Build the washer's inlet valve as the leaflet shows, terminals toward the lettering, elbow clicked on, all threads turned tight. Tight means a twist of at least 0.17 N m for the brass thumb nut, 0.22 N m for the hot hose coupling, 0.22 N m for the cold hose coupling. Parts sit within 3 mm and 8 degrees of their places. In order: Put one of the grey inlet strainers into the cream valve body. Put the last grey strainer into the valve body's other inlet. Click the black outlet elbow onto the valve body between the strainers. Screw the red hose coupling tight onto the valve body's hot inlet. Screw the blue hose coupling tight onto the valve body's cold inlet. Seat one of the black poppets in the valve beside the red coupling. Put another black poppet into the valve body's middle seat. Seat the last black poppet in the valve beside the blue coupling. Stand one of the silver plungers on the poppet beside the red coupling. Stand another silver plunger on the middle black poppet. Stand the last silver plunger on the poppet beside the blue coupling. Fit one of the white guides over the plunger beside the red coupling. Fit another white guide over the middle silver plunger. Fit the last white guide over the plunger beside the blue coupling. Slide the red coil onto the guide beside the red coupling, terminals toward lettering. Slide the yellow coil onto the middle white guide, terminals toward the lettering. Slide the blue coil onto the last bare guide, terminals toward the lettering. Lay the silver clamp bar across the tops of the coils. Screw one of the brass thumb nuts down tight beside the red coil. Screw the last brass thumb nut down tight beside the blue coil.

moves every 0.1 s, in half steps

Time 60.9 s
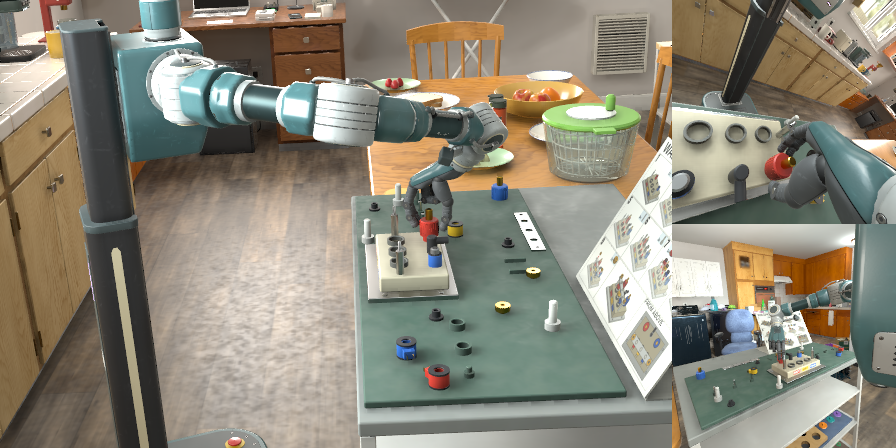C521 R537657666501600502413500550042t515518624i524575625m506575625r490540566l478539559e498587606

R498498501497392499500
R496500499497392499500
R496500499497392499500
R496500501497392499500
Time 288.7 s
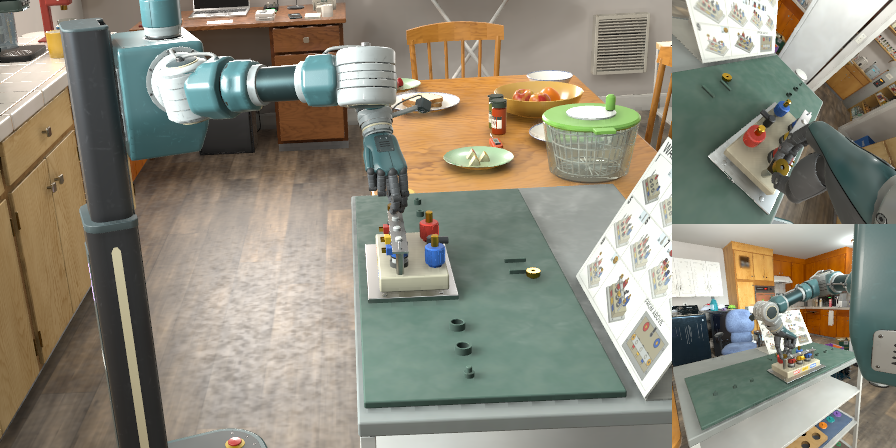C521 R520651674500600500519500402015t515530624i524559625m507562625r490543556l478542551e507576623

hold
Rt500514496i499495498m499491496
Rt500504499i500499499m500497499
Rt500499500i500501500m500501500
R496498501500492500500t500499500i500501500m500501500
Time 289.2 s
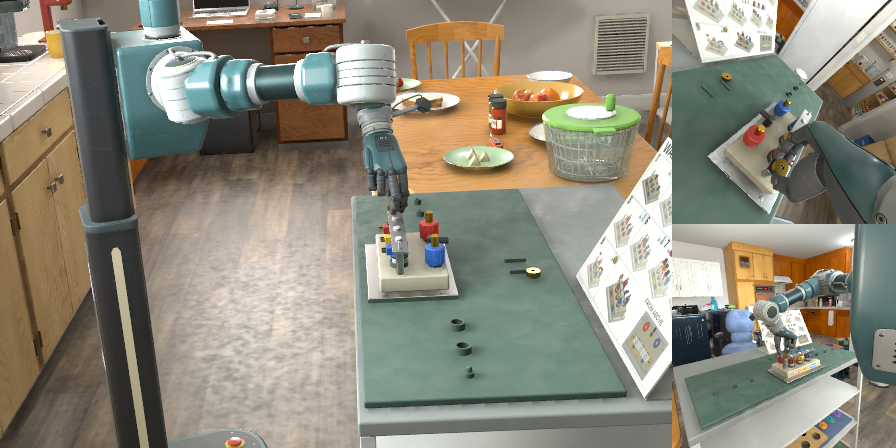C521 R520651674500600501519501402019t516528624i524561625m507564626r490543556l478542551e507576623

R496498501500454500500t500498500i500502500m500502500
R498498501500414500500t500498500i500502500m500502500
R496498501500392500500t499494500i500508500m500506500r500499502l500499501e467486439
R496498501502388499500t499494500r500499504l500499503
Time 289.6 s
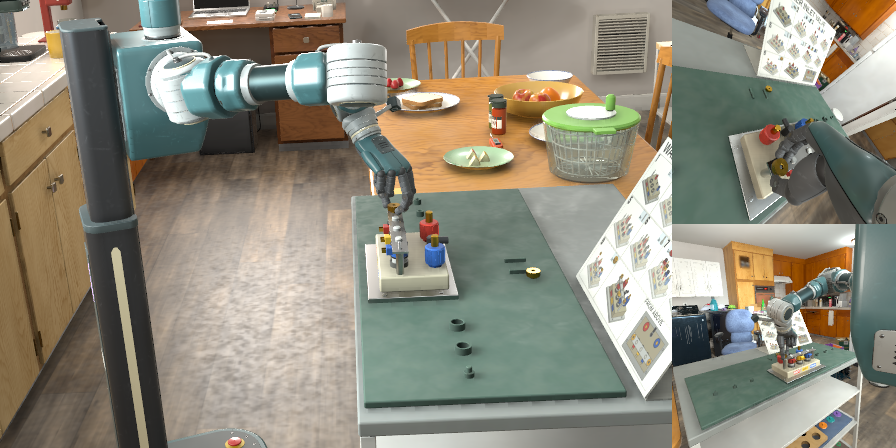C521 R520651674499600500572501430027t515524624i524566625m507568626r490542557l478542551e503574616

R497496503502386499500t499496500i499506500l500499504
R497496503502386499500t500501500m499501499r500499506l501498506
R496498501499388498500
R496498501501390497500m499500500r500500503l501500502
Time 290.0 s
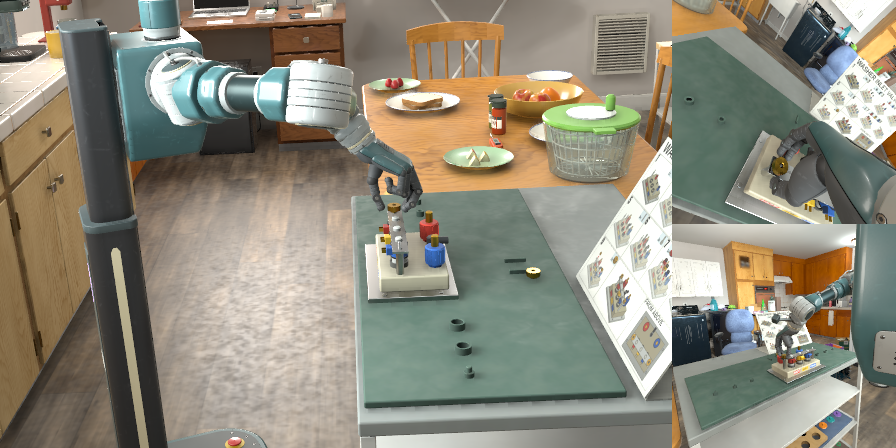C521 R520651674499600500600501504031t515524624i523570625m506570625r490541563l478539557e489577596

R499496503501398497500r500500502l500500502
R498498501502406499500r500500502
R498498501502414499500
R498498501504422499500r500499501
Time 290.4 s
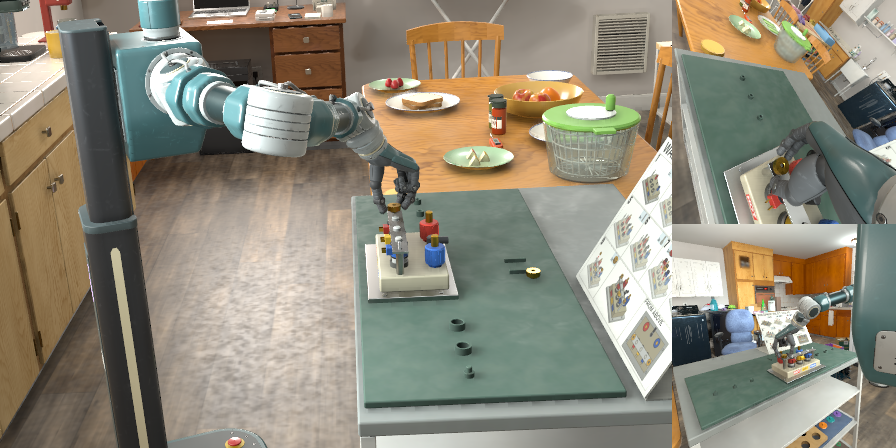C521 R519650674500600499576501565031t515524624i523570625m506570625r490541565l478539559e473583584

R501498502504426499500r500499501
R501498502503428501500
R501496502500428500500
R498498501502428499500
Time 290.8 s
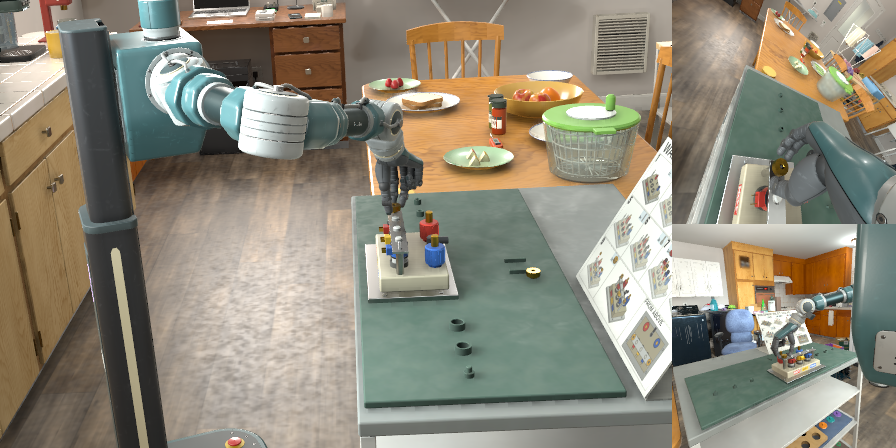C521 R520650674500600500534500594031t515524624i523570625m506570625r490540566l478539559e472583583

R498498501502424499500
R498498501500418500500
R498498501500410500500
R496498501500400500500
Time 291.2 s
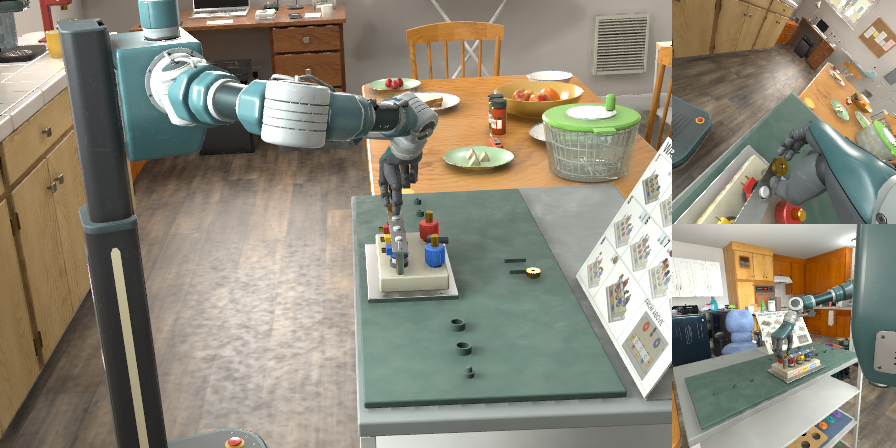C521 R520650674500600500474500597031t515524624i523570625m506570625r490540566l478539559e480581588

R496498501500392500500
R498498501500388500500
R498500501500388500500e570492577
R498500501498388501500
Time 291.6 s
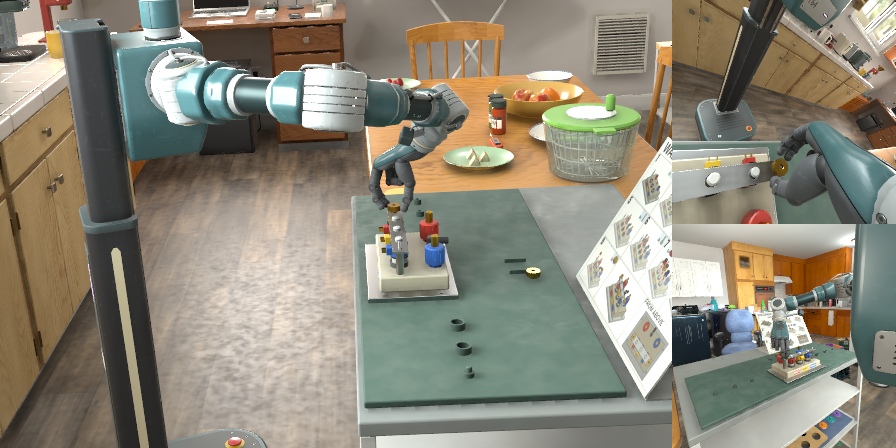C521 R520650674501600501413500549031t515524624i523570625m506570625r490540566l478539559e494580601

R498500501498386501500e556486580
R498500501498386501500
R498498501497386499500e537486567
R497500499497388499500
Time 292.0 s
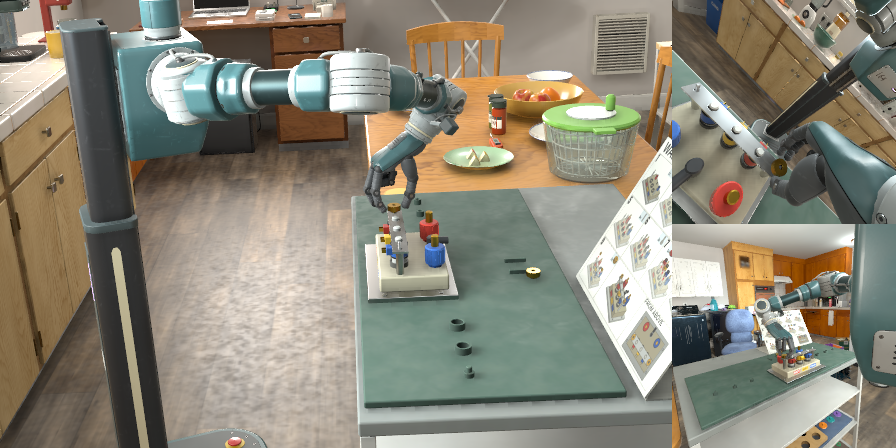C521 R520650674500600502405500470031t515524624i523570625m506570625r490540566l478539559e504578617

R499498498497388499500e523488551
R500500500497388499500
R500500500499390496500e510486526
R498500501499422498500
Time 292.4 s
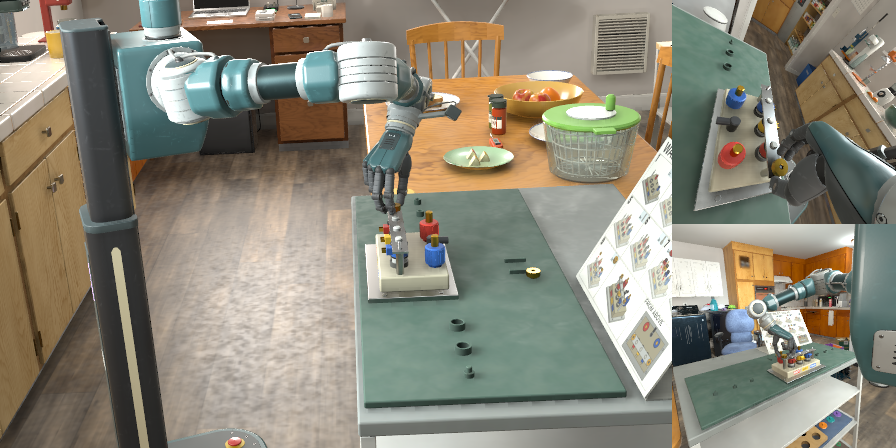C521 R520650674500600501453501412031t515524624i523570625m506570625r490540566l478539559e508575625

hold
hold
R499498503499500498500
Rm500498500
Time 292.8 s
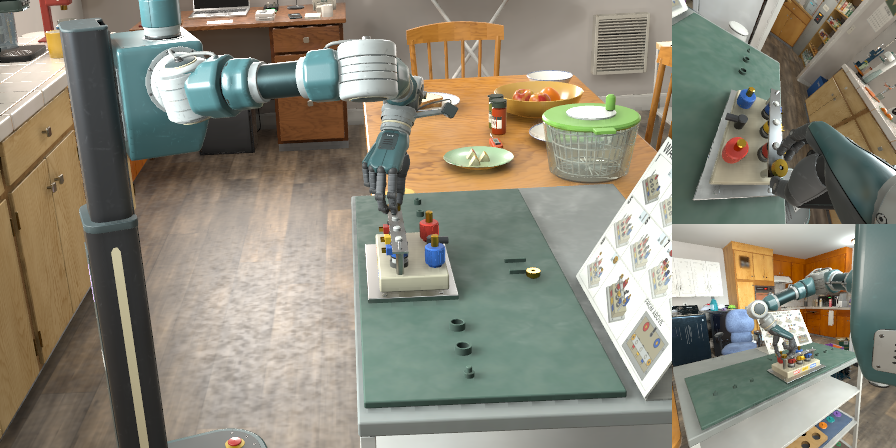C521 R520650674500600501459501409031t515524624i523570625m506570625r490540566l478539559e508575626

R498500501t500504501i500496501m500495500
R498502501m500495500
Rt500504500i500495500m500495500
Rt500506500i500493500m500495500
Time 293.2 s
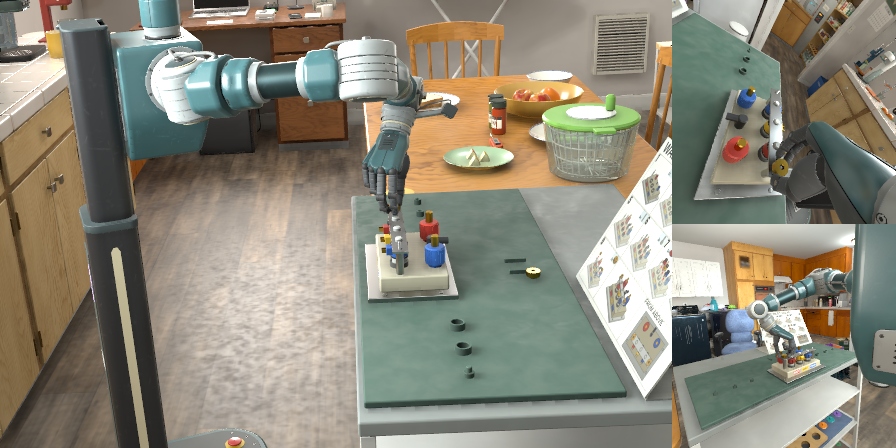C521 R520651674500600501459501409022t515528625i523565626m506564626r490540566l478539559e508575626

R498500501i500493500m500495500
Rt500500499i500494500m500499500
Rt500503499m500498499
R496500501500502500500t501511497i499495498m500495498r500500499l501500500
R496500501500536500500t502520495i499492497m500491497r500500497l501500498
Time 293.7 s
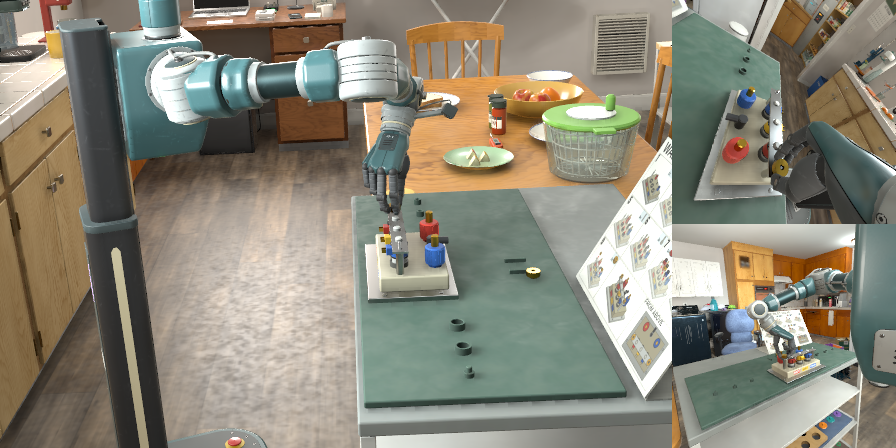C521 R520651674500600501459501409018t515528625i524560626m506562626r490540566l478539559e508575626

R496500501500580500500t502527491i498489495m500488495e495508487
R496500501500606500500r500500497l501500497
R496500501500612500500t502525491i498489496r500500497
R496500501500612500500l501500498e477512449
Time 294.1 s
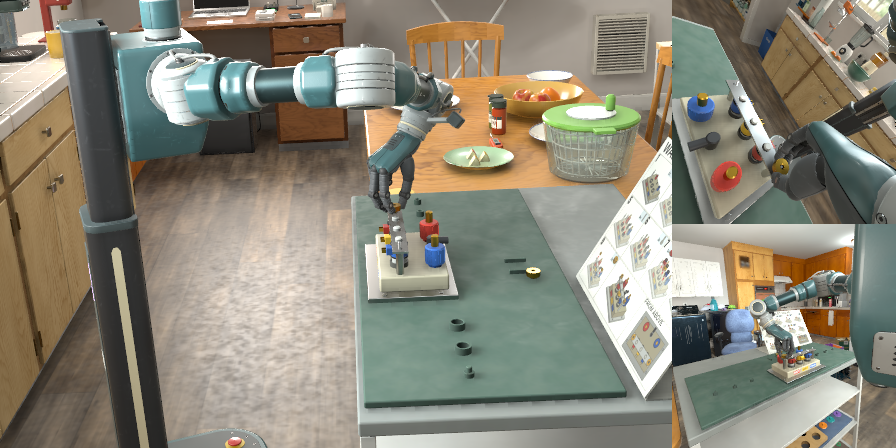C521 R520651674500600501411501455015t515531624i524560625m507562626r490540562l479540556e506578621

R496500501500610500500m499487494r500500497l500500498
R496500501500610500500e463508435
R496500501502612499500r500501497l500500498
R496500501501612497500
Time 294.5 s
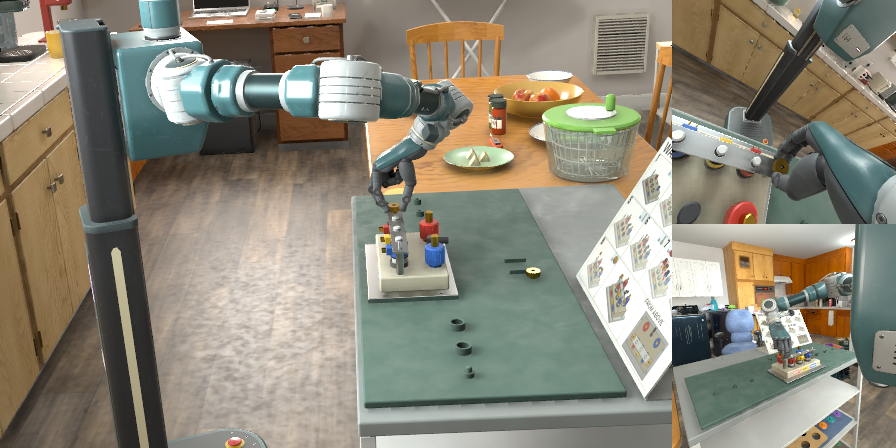C521 R520651674500600500406500533015t515531624i524559625m507562626r490540559l479540554e499579608

R496500501500612500500t503524491r500501498l500501498e435508419
R498500501500612500500
R498500501500610500500
R496500501500604500500r499501499l500501499
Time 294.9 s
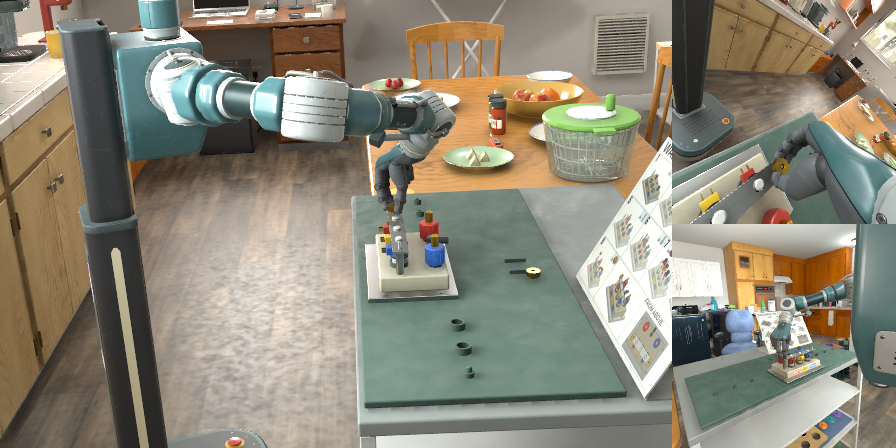C521 R520651674500600500459500591015t515531624i524559625m507562626r490541557l478541552e485582592

R498500501499596498500e435506451
R498500501499588498500
R496500501499580498500t503523492r500502499
R496500501500576500500
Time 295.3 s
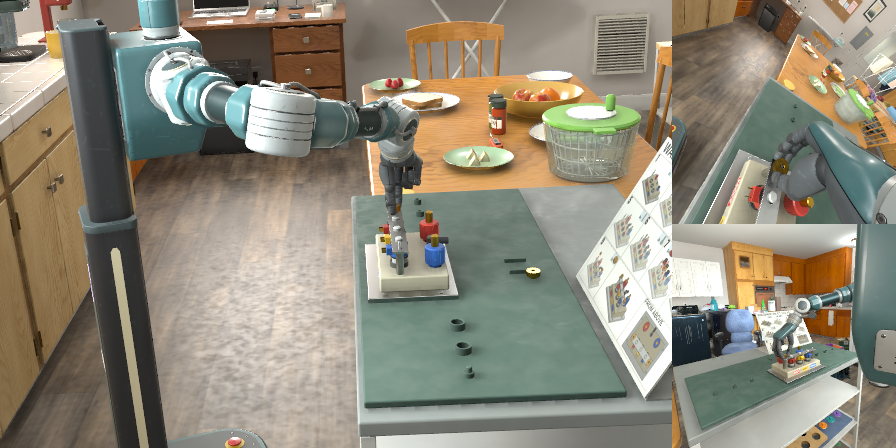C521 R520651674500600500522500598015t515531624i524560626m507562626r490542556l478541551e473583584

R498500501500574500500
R496500501500574500500
R496500501497574499500e499510496
R498500501498576501500
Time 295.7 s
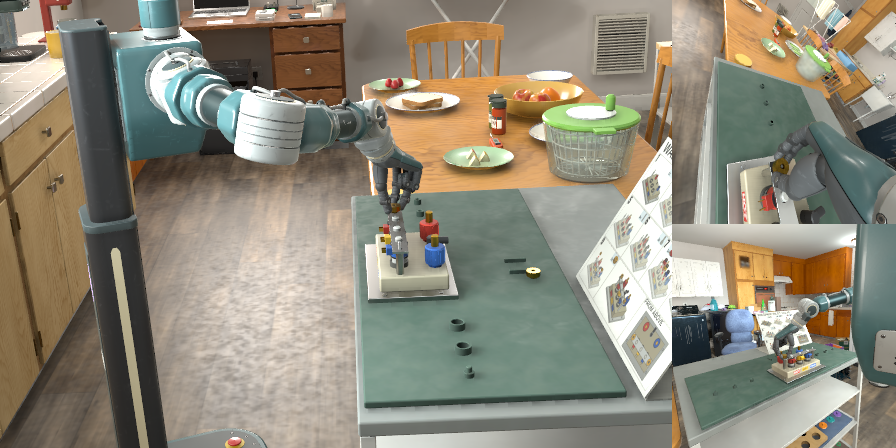C521 R520651674500600501568499573015t515531624i524560626m507563626r490543556l478541551e470585582

R498500501498582501500
R498500501500588500500
R498500501499596498500e570502547
R498500501498606501500
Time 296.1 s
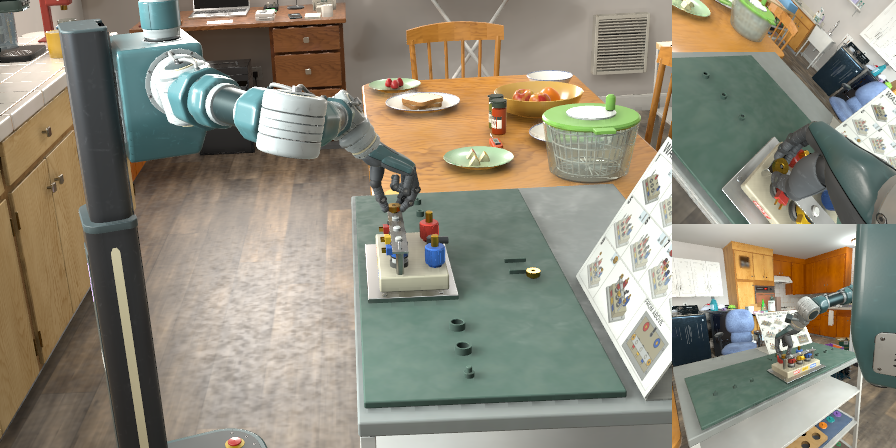C521 R520651674500600501598500519015t516531624i525560626m507562626r490543556l478541551e480585588

R498500501498612501500e598496588
R498500501498612501500
R498500501497612499500
R497500499498614501500
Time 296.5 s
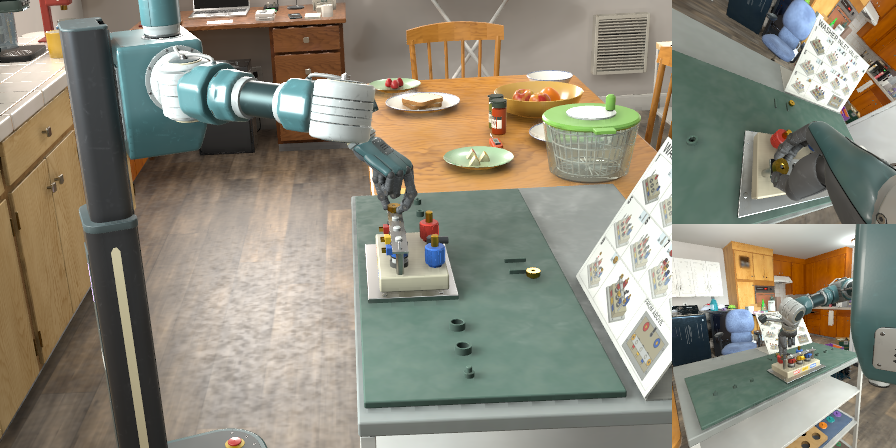C521 R520651674500600501582500443015t516531624i524560626m507562625r490543556l478541551e498586607

R497500499499614503500
R497500499499612503500
R497500499498580501500
R498498501497536499500
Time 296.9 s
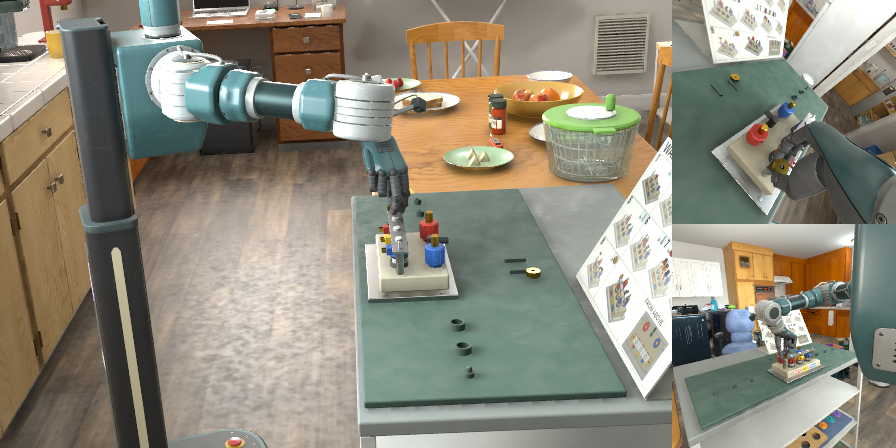C521 R520651674500600501523501403015t516531625i524559625m507562625r490543556l478541551e506589619

hold
hold
Rt503522492i498490496m499489495e503482501
Rt501510497i499495498m499495498
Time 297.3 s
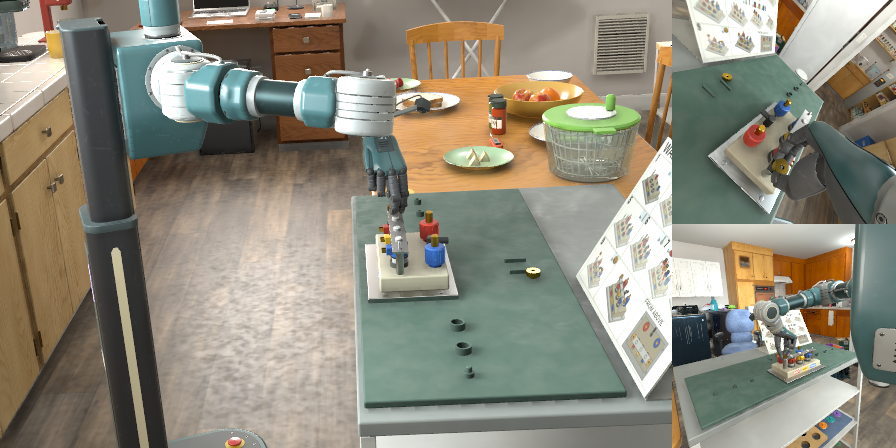C521 R520651674500600500519500402015t516531625i524559625m507562625r490543556l478541551e506587620

Rt500499500i500501500m500501500
R497498499500492500500
R498498501500456500500t500499500i500502500m500502500e491488482
R496498501500414500500t500499500i500502500m500502500
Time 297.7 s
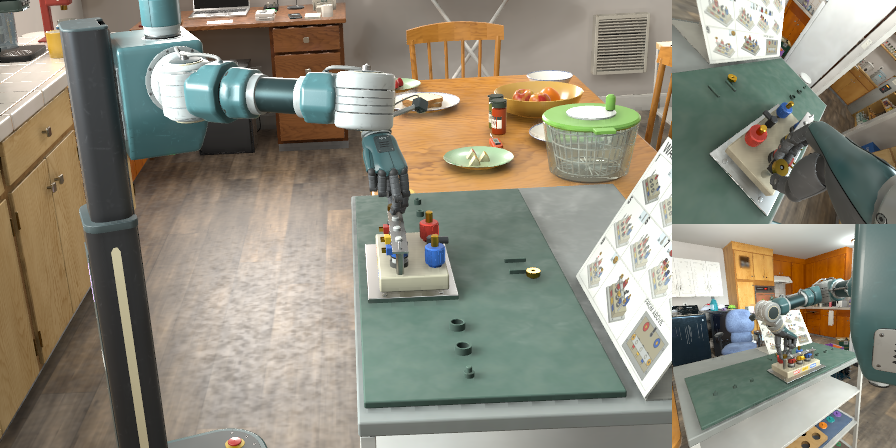C521 R521651674500600500531500405019t516528625i525561625m507563625r490543556l478541551e506585619

R496498501500392500500t500497500i500504500m500504500e467480438
R496498501500388500500t499494500i500508500m500506500r500498503l500499501
R496498501500388500500i499507500r500497504l501498505
R494498502500386500500t499498500r500499505l500499504
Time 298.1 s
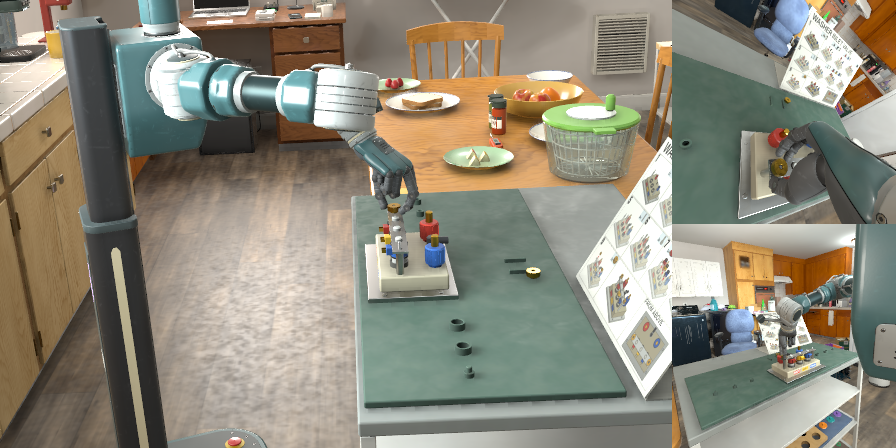C521 R520651674499600500589501455031t516523625i524568625m507569625r490541558l478540553e497582605

R495496504502386499500t499501500r500499503l500499503
R497498503502388499500r500500502l500500502
R498498501502398499500r500500502
R498498501502406499500r500500502l501500502
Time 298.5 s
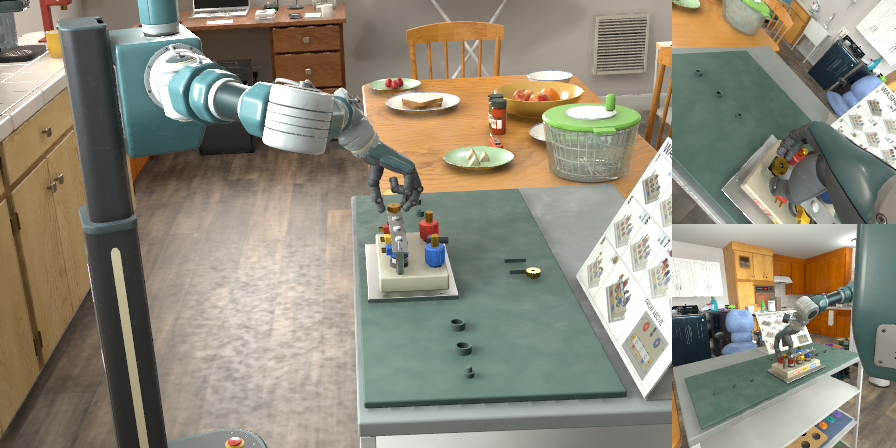C521 R520651674499600499595501531032t515523625i524570626m507570626r490541562l478540556e478584587

R498498501504414499500r500500502
R499498503504422499500r500500502l500500502
R499498503502426499500r500500502l500500502
R499498503502428499500r500500502
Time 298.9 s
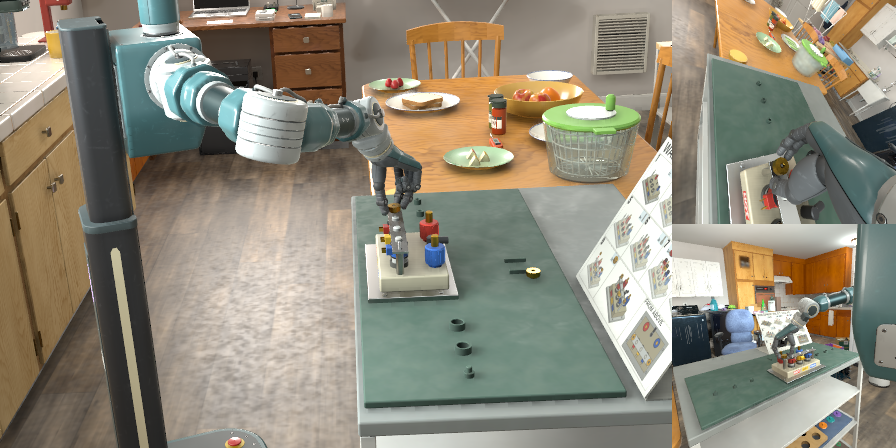C521 R520651674500600499562501578031t515524625i524570626m507570626r490541565l478539559e471584582

R500498500502428499500
R498498501502428499500
R498498501502424499500
R498498501500416500500
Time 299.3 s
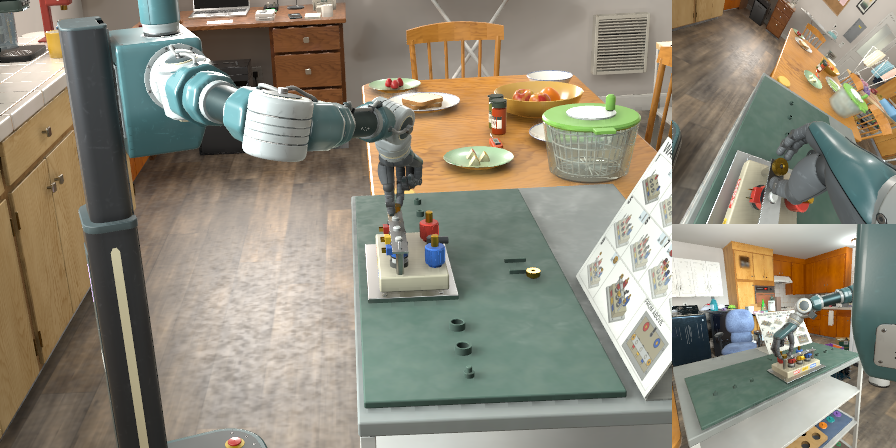C521 R520650673500600500515500599031t515524625i524570626m507570626r490541566l478539560e474584584

R498498501500408500500
R497498503500400500500
R496498501500394500500
R496498501500388500500
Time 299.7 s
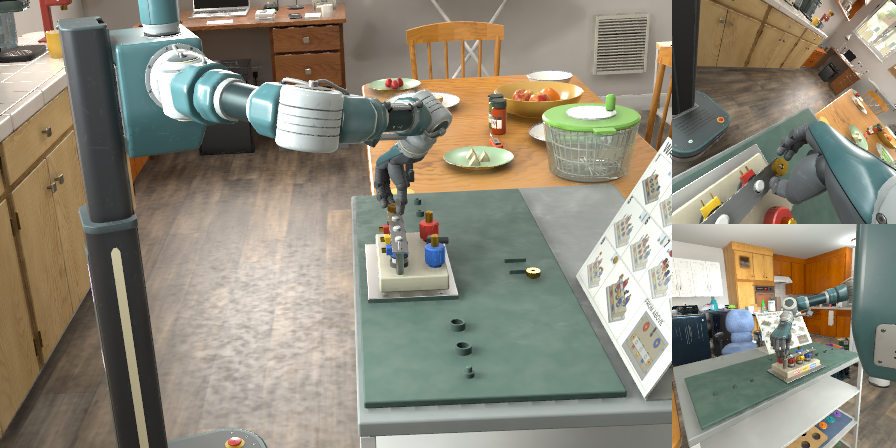C521 R520650674501600501447500585031t515524625i524570626m507570626r490541566l478539560e486584593

R498500501500386500500
R498500501498388501500
R498500501498388501500
R498500501497386499500
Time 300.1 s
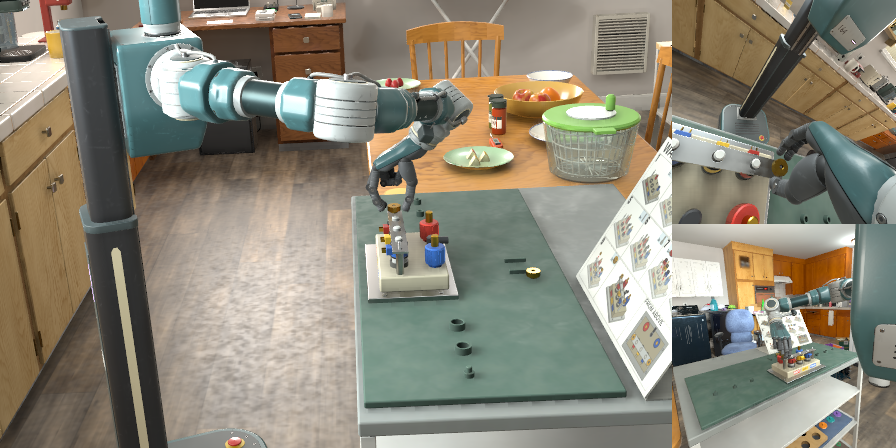C521 R520650674500600502402500521031t515524625i524570626m507570626r490541566l478539560e499586608

R498500501497386499500
R499498498497388499500
R500498500497388499500
R498500501497388497500
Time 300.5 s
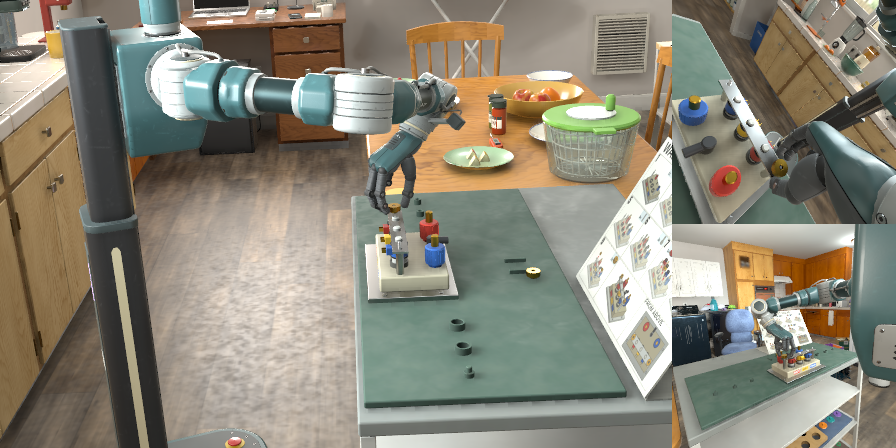C521 R520650674499600502418501443031t515524625i524570626m507570626r490541566l478539560e506586620

R498500501497390497500
R498498501497424499500
R498498501499466498500
hold
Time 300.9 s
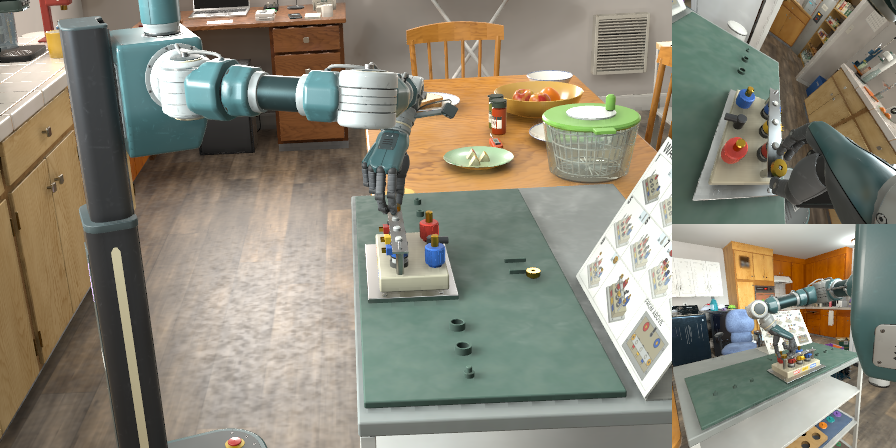C521 R520650674500600501459501409031t515524625i524570626m507570626r490541566l478539560e507586623

hold
R499500503t500504500i500498500m500498500
R499502503t500507500i500495500m500494500e503492503
Ri500495500e503486503
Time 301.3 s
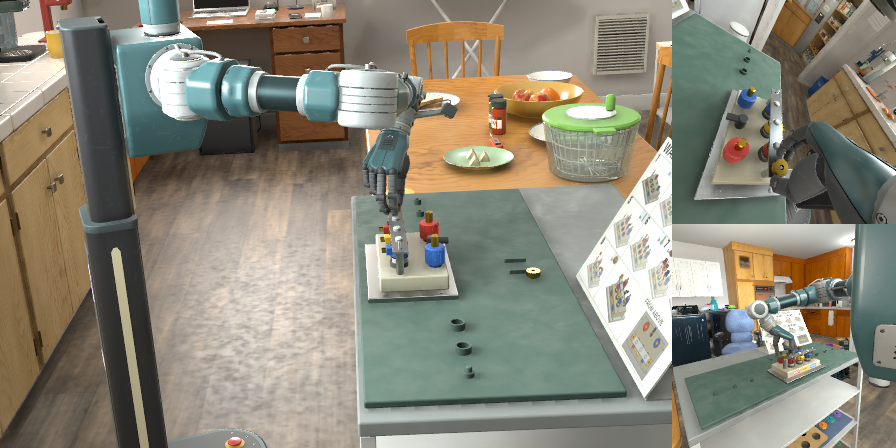C521 R520651674500600501459501409026t515527625i524568626m507568626r490541566l478539560e507585623

Rt500506500i500494500m500494500
Rt500501499i500494500m500494500
Rt500500499i500494500m500494500
Ri500494500m500500499
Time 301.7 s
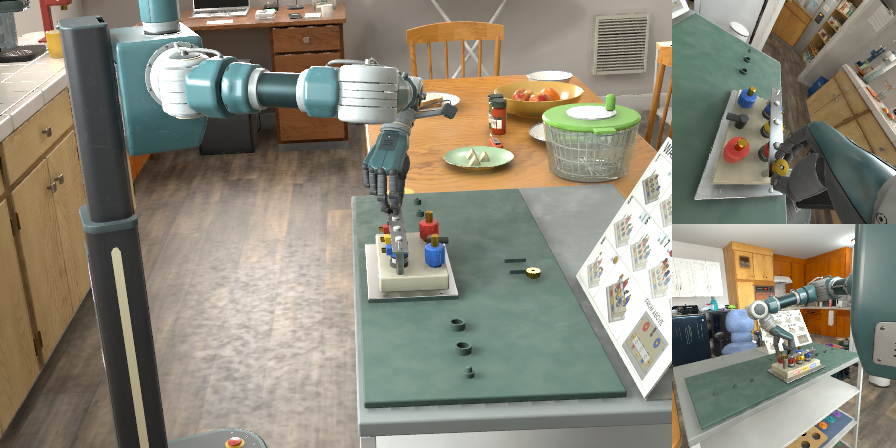C521 R520651673500600501459501409019t515527625i524561626m507562626r490541566l478539560e507584623

R498500501500508500500t501508498i500498499m499497498
R498500501500544500500t501518496i499495498m499494497r500500498l501500498
R496500501500586500500t502524493i498492496m499490496r500500497
R496500499500608500500t502518495i498493498m500491497l501500497
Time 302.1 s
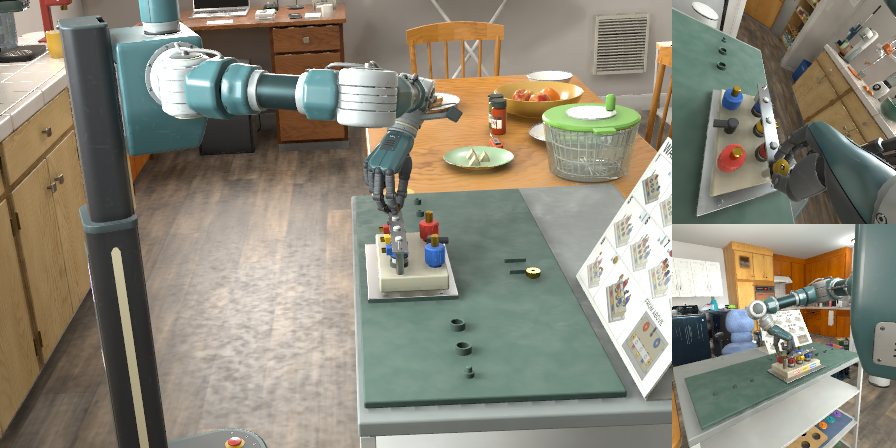C521 R520651674500600501433501425016t515530624i524560625m506562625r490541564l479539558e507586622

R496498499500612500500t502519494i498492497m500489496r500500497
R496498501500612500500t503521493i498491497r500500497l501500498
R496500501500612500500t503523492i498490496m499487495l500500498
R496500501502612499500r500500497l500500498
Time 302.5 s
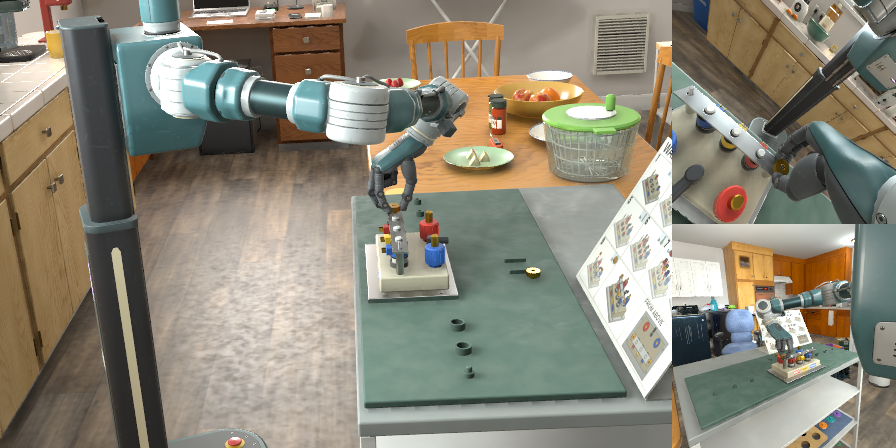C521 R520651673500600500400500497015t514530624i523559625m507562626r490540561l479539555e502589612

R496498501501612497500t503521493i499491497m499488495l500500498
R498498501499610498500t503523492i499490496m499487494r500501497l500501498
R499500503500610500500l500501498e442462429
R499500503502612499500r500501498l500501498
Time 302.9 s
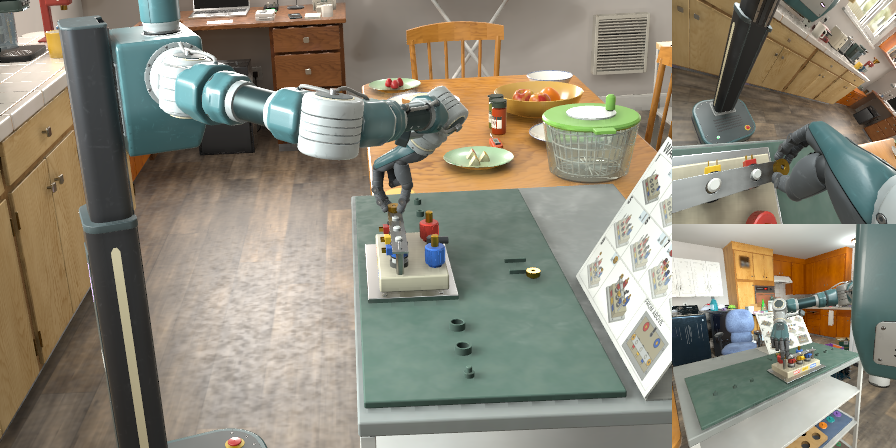C521 R520651674500600500428500570015t515531624i524559625m506562625r490541558l479540553e491587598

R498498501501612497500r500501498
R498500501501606497500
R500500500499600498500
R500500500499592498500r499501499l500501499
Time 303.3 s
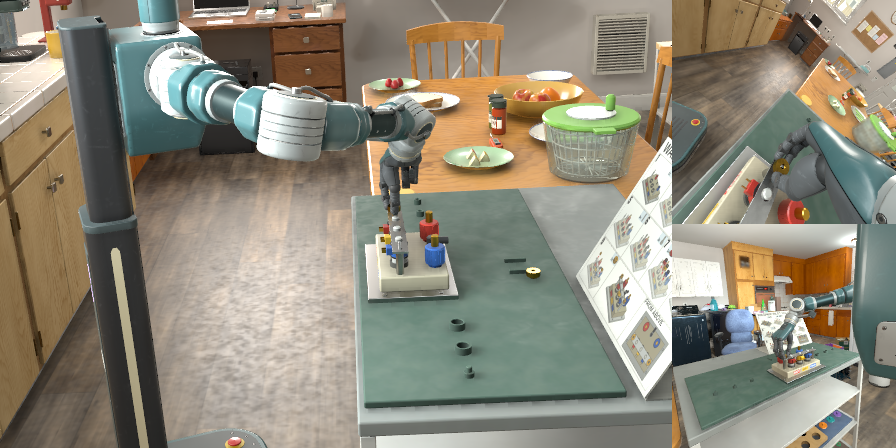C521 R520651674499600500497500600015t515531624i524560625m506562626r490542556l478541551e477585586

R500500500499580498500
R498500501499574498500
R498500501499572498500
R498500501499572498500
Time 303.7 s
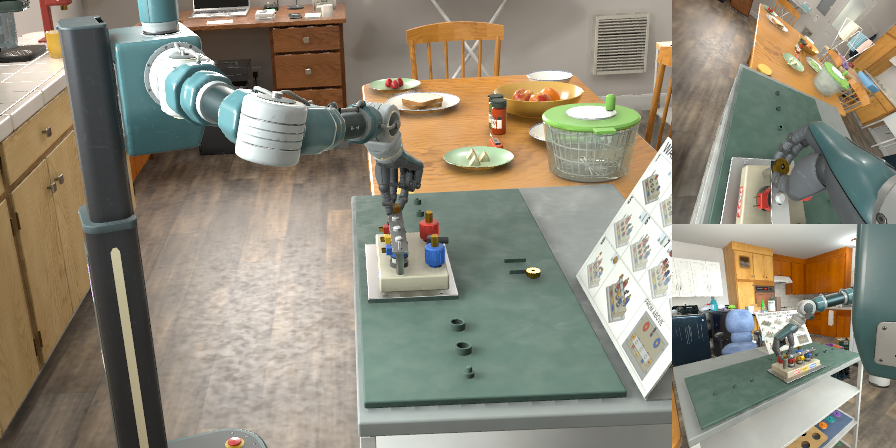C521 R520651674499600501551500586015t515531624i524560625m506562625r490543555l478542551e470585582

R498500501497572499500
R500500500497576499500
R500500500499582498500
R499500498499590498500
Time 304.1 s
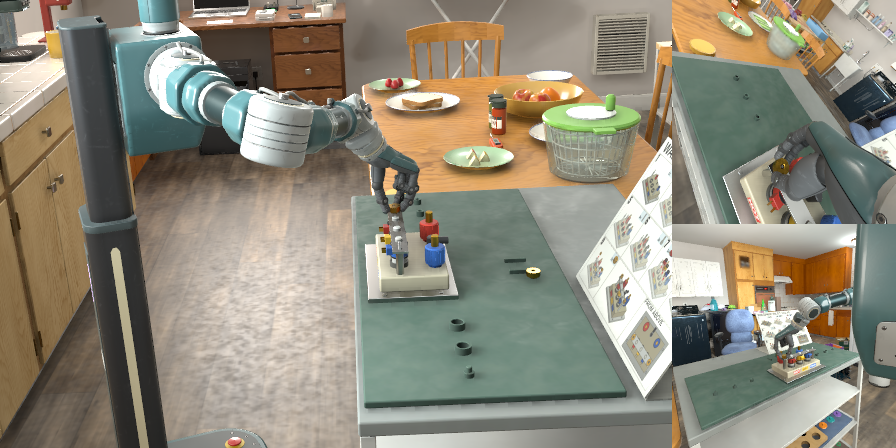C521 R520651674500600501588500547015t516531624i524560625m506562625r490543555l478542551e474586584

R499500498497600499500
R500500500498608501500t500522492i497489496
R500500500500612500500e602474595
R499498498498614501500
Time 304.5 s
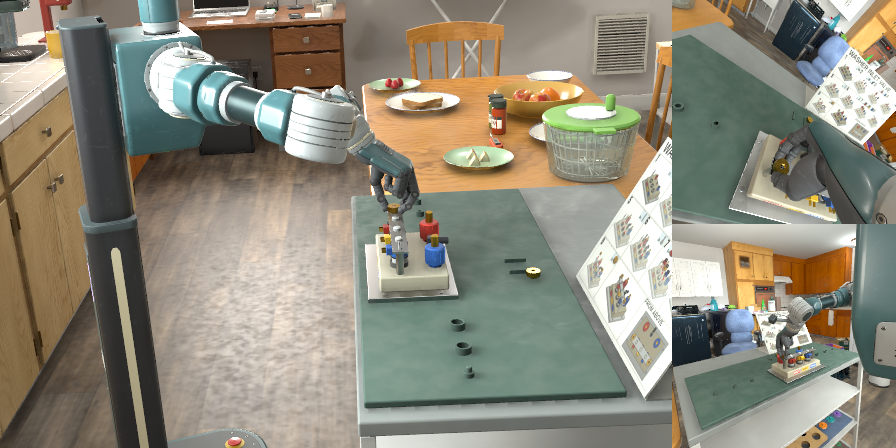C521 R520651674500600502597501474015t515531624i523560625m506562625r490543555l478542551e491588598

R499498496496614499500
R497500497498612501500m500489496e559492587
R497500497498612501500
R495498498498606501500
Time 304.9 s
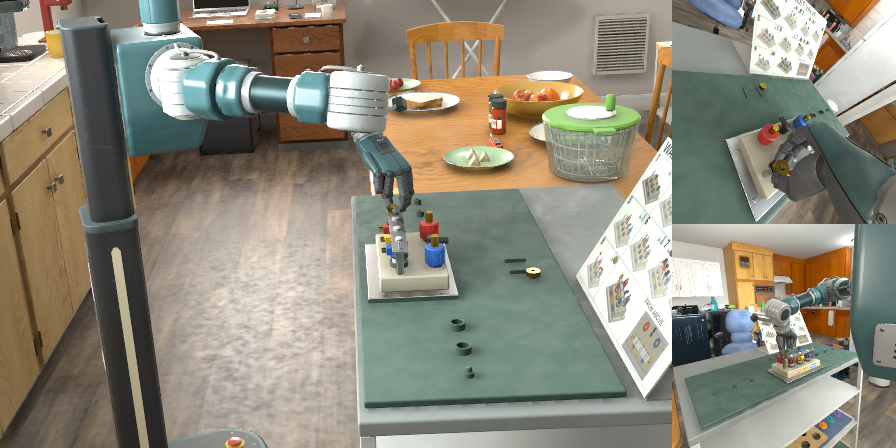C521 R521651674501600501548501412015t515530624i523559625m506561626r490543555l478542551e504585616

R495498498498568501500
R496498499498526501500
R496498499500504500500
hold
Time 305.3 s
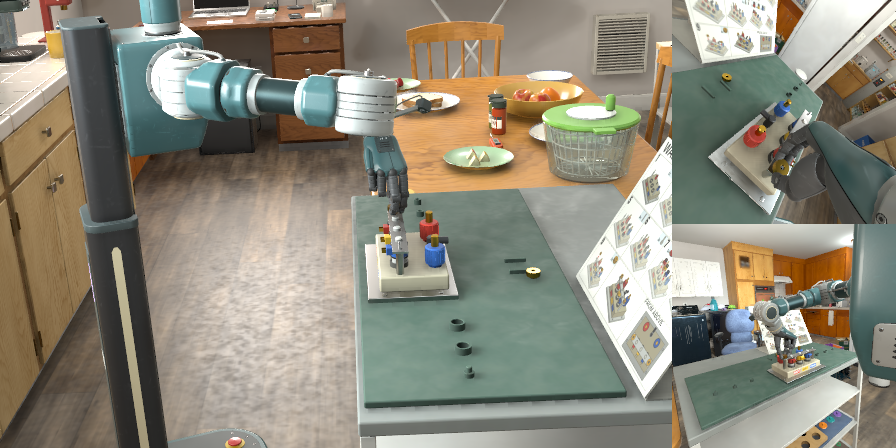C521 R521651674500600500519500402015t515530624i523559625m506561626r490543555l478542551e506588620

Rt500518495i499493498m500491496e499492498
Rt500506499i500498500m500497499
Rt500499500i500501500m500501500e500488500
Ri500501500
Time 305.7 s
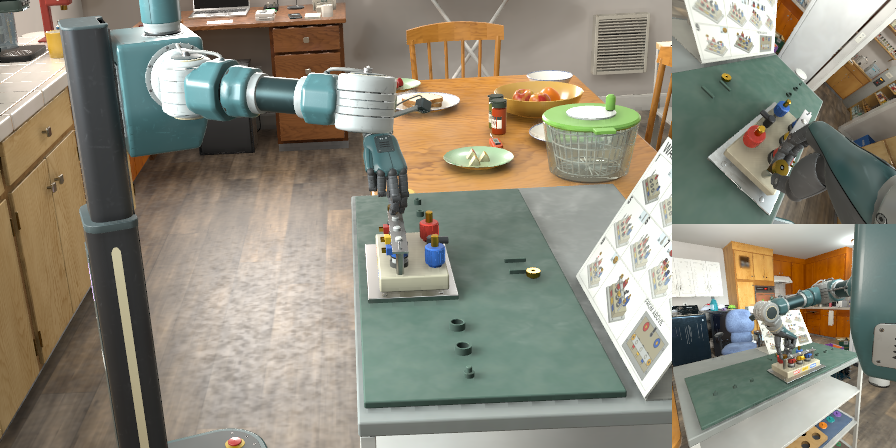C521 R520651673500600500519500402018t515528625i523560625m506562626r490543555l478542551e506586620

R496500501500492500500t500499500i500502500m500502500
R498500501500454500500t500499500i500502500m500503500
R498498501500414500500t499496500i500507500m500507500r500499502l500499501e480480456
R496498501500392500500t499495499i500508500m500507500r501497503
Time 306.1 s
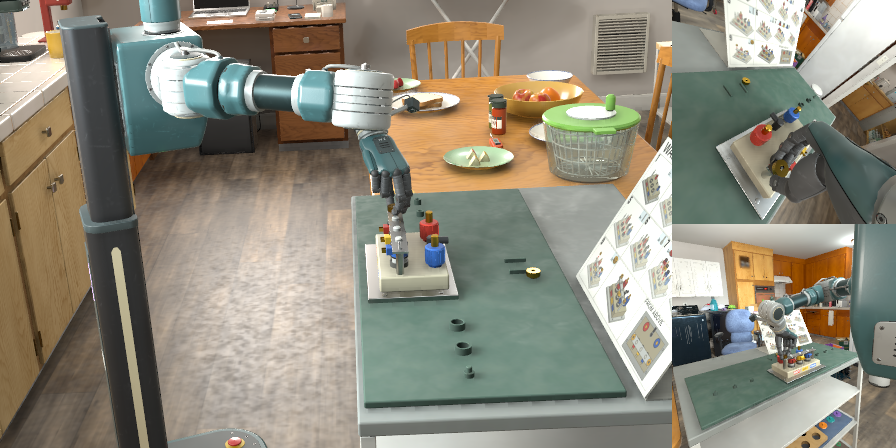C521 R521651673500600500547500412024t516525625i523563625m506566626r490542556l478542551e504584617

R496498501500386500500t499496499r500498506l501498505
R497498503500386500500t500499499r500499504l501499504
R497496503502386499500t500501500m500500499r500500503l501499506e418490398
R495496504502386499500r500501504
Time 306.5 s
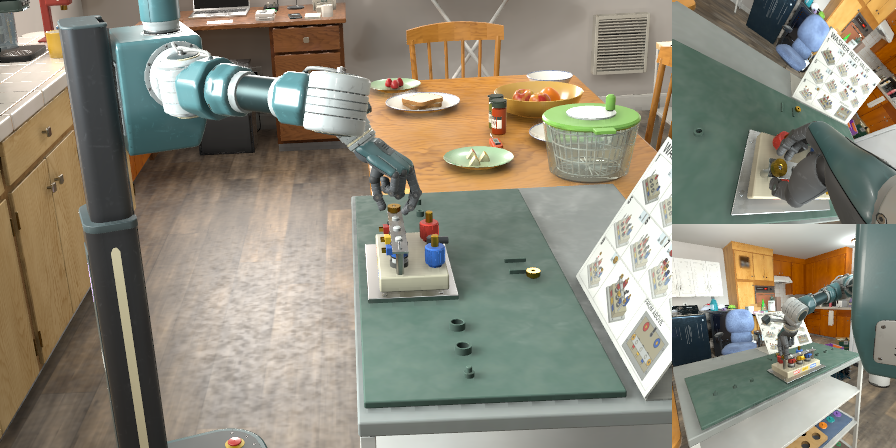C521 R520651673499600500596501473033t515522624i523570625m506570626r490540561l478540556e493581600

R495496504502388499500r500500504l500499504
R496498501502396499500t500501500r500501503l500500502
R498498501502406499500r500500502
R499496503504414499500
